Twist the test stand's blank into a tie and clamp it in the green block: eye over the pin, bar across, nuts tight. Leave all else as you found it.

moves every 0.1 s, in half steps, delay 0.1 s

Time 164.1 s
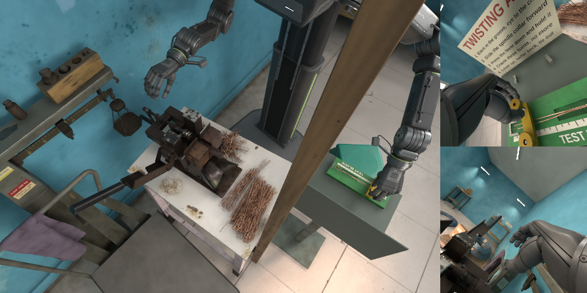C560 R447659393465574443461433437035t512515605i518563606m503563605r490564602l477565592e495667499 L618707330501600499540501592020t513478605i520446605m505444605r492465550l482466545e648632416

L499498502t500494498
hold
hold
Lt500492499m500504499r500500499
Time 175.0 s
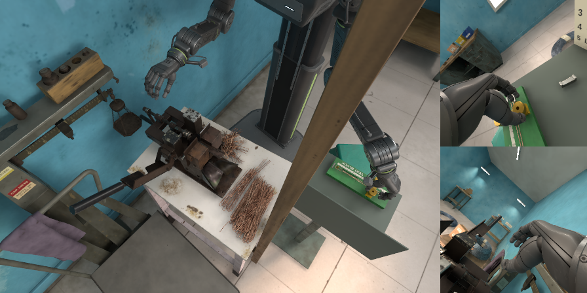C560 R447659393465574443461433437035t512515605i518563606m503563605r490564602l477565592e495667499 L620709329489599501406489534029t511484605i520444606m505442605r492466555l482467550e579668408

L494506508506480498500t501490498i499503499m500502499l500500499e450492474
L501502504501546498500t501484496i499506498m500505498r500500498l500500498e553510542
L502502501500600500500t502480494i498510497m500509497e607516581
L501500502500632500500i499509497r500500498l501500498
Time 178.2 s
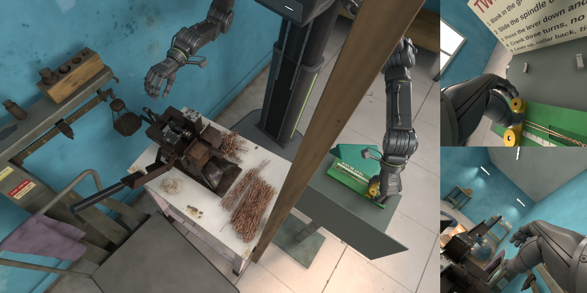C560 R447659393465574443461433437035t512515605i518563606m503563605r490564602l477565592e495667499 L619710330495599511469488594033t512484604i520439605m505438605r492466554l482468549e625656421

L501500504499394498500
L502496499499406496500t500499500i499502500m500502500l500499501e352560467
L504496501499408498500t500496500i499504500m500505500e276558444
L500500506502404499500i500504500m500505500e239538417
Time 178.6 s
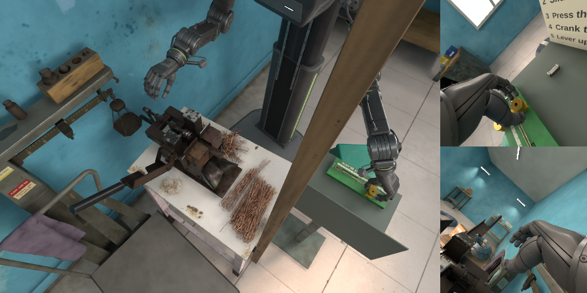C560 R447659393465574443461433437035t512515605i518563606m503563605r490564602l477565592e495667499 L620710329491599505420490559032t512484604i520439605m505439605r492466555l482467550e601666416

L493504512504406499500t501499500i500504500m500505500e264504402
L489508513506430498500i500504500m500504500e346484421
L492506508506460498500t501497500i499500500m500501500e419484451
Lt501491499i500503500m500503499r500500499l501500499
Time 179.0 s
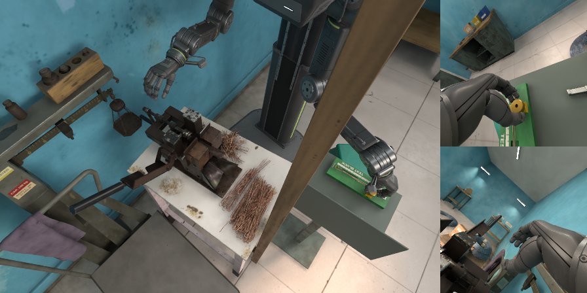C560 R446660393465575443461433437035t512515605i518563606m503563605r490564602l477565592e495667499 L619710330489599501402489515027t512483604i520444605m505445605r492466555l482467550e571666404

L499500504502494499500t501484496i499506498m500507497r500500497l501500498
Lt502482495i499509497m500509496
Ll500500498
Lt502483496i499509498m499509497r500500498l500500498
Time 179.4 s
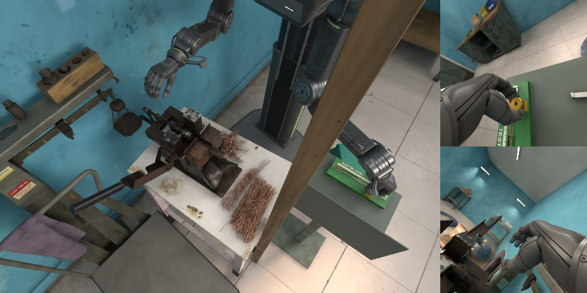C560 R447659393465574443461433437035t512515605i518563606m503563605r490564602l477565592e495667499 L619711330489599501401489511020t513478604i520445605m505446604r492466553l482467548e570666402

Lr500500498
L502496499500526500500r500500498l501499498e536510527
L502498499500570500500t502484495i499510497r500500498e589518567
L502500499500612500500t502485495r500500498l500500498
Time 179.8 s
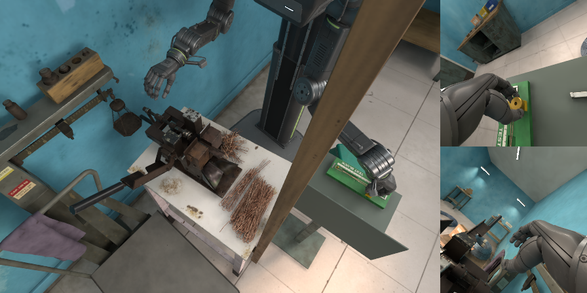C560 R447659393465574443461433437035t512515605i518563606m503563605r490564602l477565592e495667499 L619710330489599502402489517019t513477604i520445605m504446605r492466551l482466546e575667406

L500500500498636501500t501486496i499508498m501507498r500500498l500500498e635506594
L498498499499644502500t500486496i499506498m501506498r500499498e650490582
L497496497498648501500t500487496m501505498l500499499e704458567
L496498499499648502500t499488496e741416541
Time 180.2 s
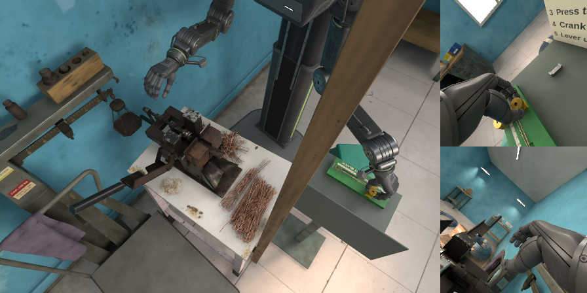C560 R447659393465574443461433437035t512515605i518563606m503563605r490564602l477565592e495667499 L619710330494599509440489579019t514478604i520446605m505447605r492466548l482466544e599667420

L497500503499648502500t500488497i499505499r500499499l500499499
L495500505501646504500t500485496
L497500505501646504500t501483496i499505499
L497498505501646504500i499506498m500506497r499499499e603406427
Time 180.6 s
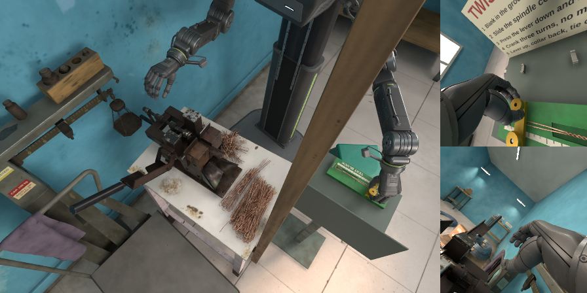C560 R447659393465574443461433437035t512515605i518563606m503563605r490564602l477565592e495667499 L618711330503599511520489597019t513478604i520446605m505447605r492465547l482465543e633649419

L499498504501646502500t501485496
L497498505499646502500t501487496
L497498505499646502500
L497498505499646504500e498458387
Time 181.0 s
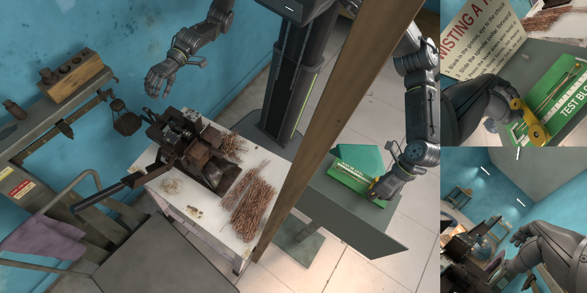C560 R447659393465574443461433437035t512515605i518563606m503563605r490564602l477565592e495667499 L618711330510599506586488550019t513478604i520446605m505446604r491464547l482465543e641639404

L497498505501648504500t501483495m499508498e498434370
L499496504501624502500t500491498i500503499m500503499e499426380
L502496501500580500500t500499500i500499500m500499500e497442420
L502496501500512500500t499500500i500498500m501498500e505468474
